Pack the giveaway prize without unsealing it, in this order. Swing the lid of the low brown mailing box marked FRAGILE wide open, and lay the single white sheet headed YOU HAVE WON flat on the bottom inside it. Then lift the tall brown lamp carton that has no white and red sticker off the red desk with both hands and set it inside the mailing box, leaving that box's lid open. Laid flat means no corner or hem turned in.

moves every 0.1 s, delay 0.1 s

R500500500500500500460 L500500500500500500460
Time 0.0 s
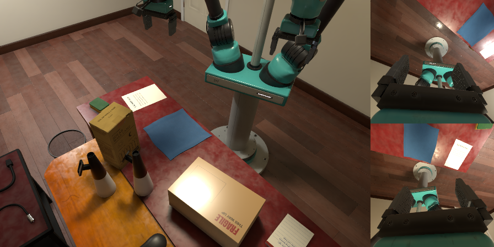C547 R477617475500600499412500547094 L580609419499600500411499546094

R501503494499501499460 L499506498498501499460
R502509485498504499460 L496517495495503497460
R503516473496507498460 L494530491491505495460
R504521463494509497460 L492540488487506493460
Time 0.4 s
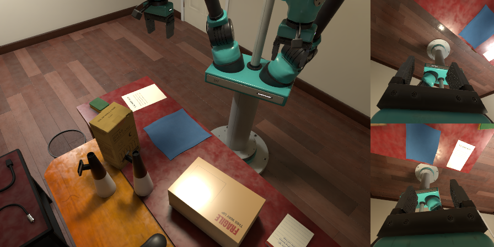C547 R477620468501600496415503552064 L579616417503600493413506550064

R505525457494510496460 L490546486485507492460
R506527454493511495460 L489549486484508492460
R506527453493512495460 L489549486484508492460
R505527453493512496463 L489549486484508492463
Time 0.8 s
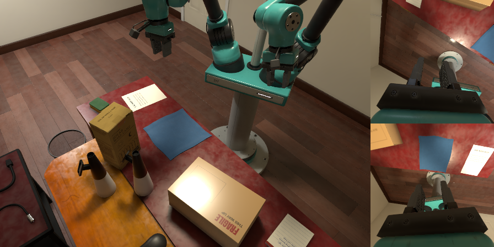C547 R479631449506599486425514564028 L574637411513594469421529555028

R505527453493511496500 L489549485484508492500
R505526453492511496500 L489549485484508492500
R505527453492511496500 L489549485485508492500
R506527452492512495500 L489549486484508492500
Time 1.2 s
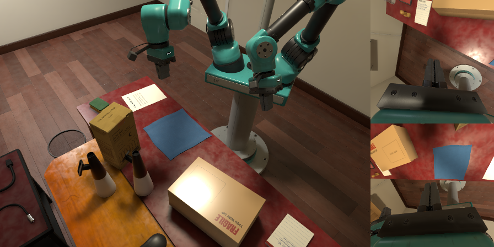C547 R481643429509596474437525574000 L569657404519583447432550554000

R506527452493512495500 L488550486484508492500
R505526453493511496500 L488548486484508493500
R505527453492511496500 L488548485484508493500
R505527452492512496500 L488549485484508492500
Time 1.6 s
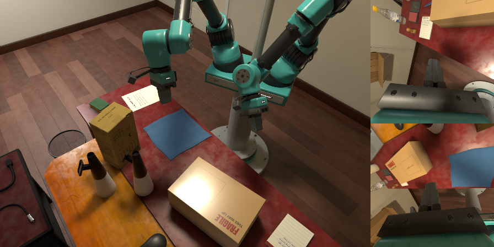C547 R483655408510592463453537580000 L564679398521565427446570547000

R505526453493512496500 L488547486485507493500
R505527452493512496500 L487547485487507494500
R505526453492511496500 L487542484489506495500
R505527452492511496500 L487540483491504495500
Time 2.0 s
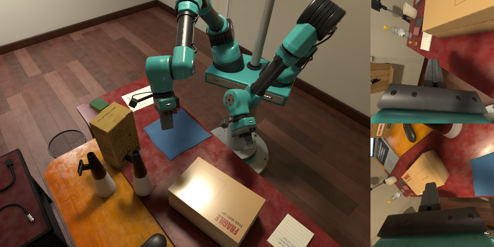C547 R485666387508587452470548582000 L558698391518547414457583536000

R505526453492512496500 L487535484494503497500
R505526453492512495500 L486532483496502498500
R505526455493511496500 L486530482
R504528455493511496500 L485529482499501500500
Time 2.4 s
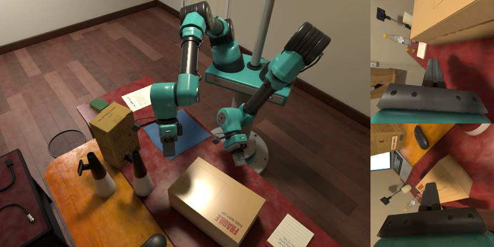C547 R486678368505581442487558580000 L552713384518541410461587532000

R504528462494509497500 L487525484
R502531471495507498500 L489522486
R501531482496505498500 L493514491
R500532491 L497506496
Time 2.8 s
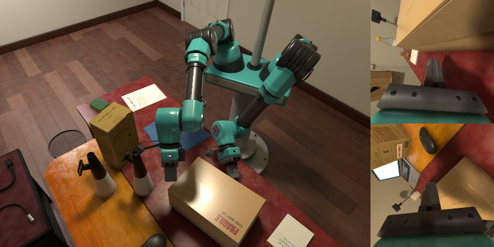C547 R488691355501577436499564577000 L547722378517540410461587532000

R500528497
R501525499
R500516500
R500507500
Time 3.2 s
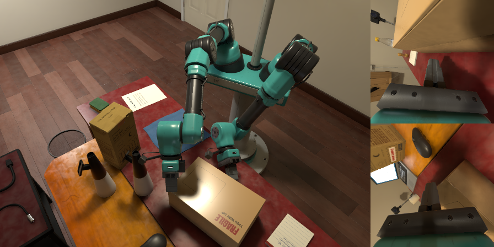C547 R488701354501577436499564577000 L547722378517540410461587532000

hold
hold
L499500500
R499503500 L497500497
R498506499 L496500493
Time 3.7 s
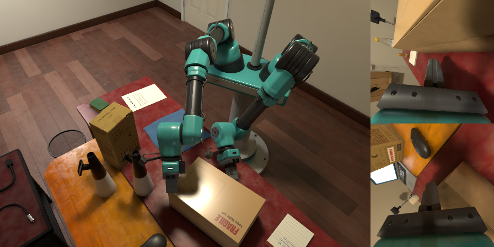C547 R488701354501577436499564577000 L547722378517540410461587532000

R498508498 L495500491
R499506498 L495500492
L495500493
R500501500 L495500493
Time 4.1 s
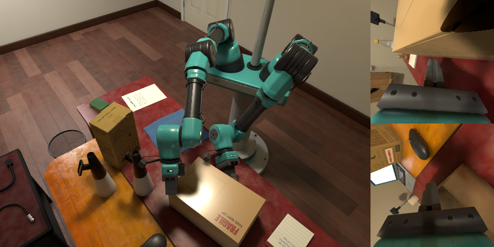C547 R487704353501577436499564577000 L545722374517541410461586532000

L497500495
hold
hold
hold
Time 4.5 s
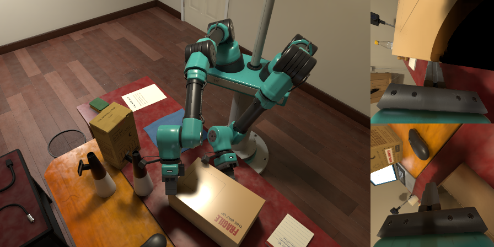C547 R487704353501577436499564577000 L544722373517541410461586532000

R500502500
R500504500
R500506500
R500505500
R500504500
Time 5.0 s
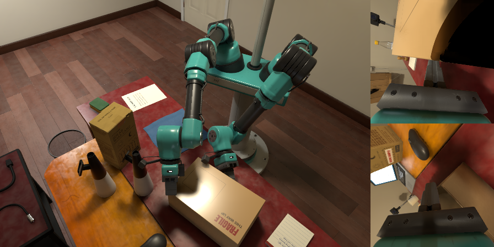C547 R487705353501576435499565576000 L544722373517541410461586532000

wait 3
L500494500
L500488500500499499500
L501485501
L501485501500500500500
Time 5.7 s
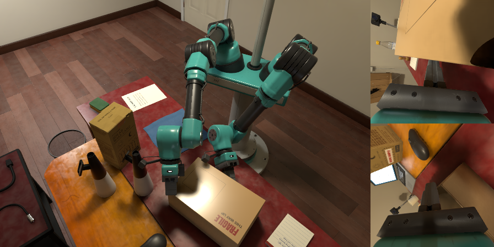C547 R487704353501576435499565576000 L544719373518540410462587531000

L501481501
R501503501 L501478501
R501494501 L500474500
R500482503 L498471498
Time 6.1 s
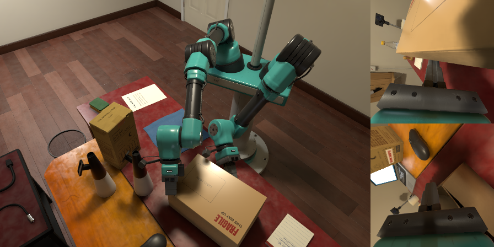C547 R487704353501576435499565576000 L545710373518541410461587532000

R497467509 L497469497
R493458517 L496467495
R491455524 L495467493
R491458529501501500500 L493469492
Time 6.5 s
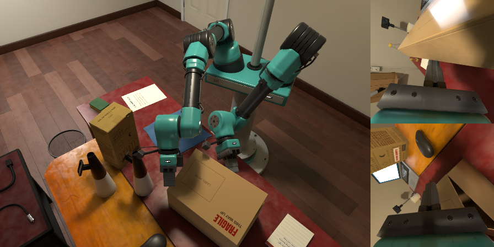C547 R485690359501576435499565576000 L543697372518541410461587532000

R492466538502503499500 L494473492
R495478541503504499500 L495480493
R498489529503503499500 L497488496
hold
